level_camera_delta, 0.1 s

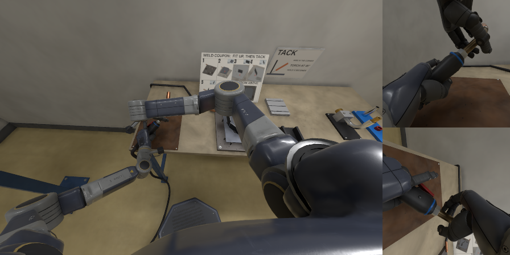R -138 516 434, 52 83 21, -52 11 85, 31, tips 15 23 124, 23 70 126, 6 70 125, -10 40 66, -21 39 59. L -209 608 409, 22 61 76, 51 60 -62, 0, tips 34 -74 95, 26 -128 110, 5 -34 74, -9 -29 70, -26 -26 68. Base. Camera 648, 0 81 58, 100 0 0

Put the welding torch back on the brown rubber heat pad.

R500500500500500500491t500505500i500494500m500495500r500500500l499500500 L500499500500500500500t499496497i500500500m500500495r500499494l500500497 B500500500
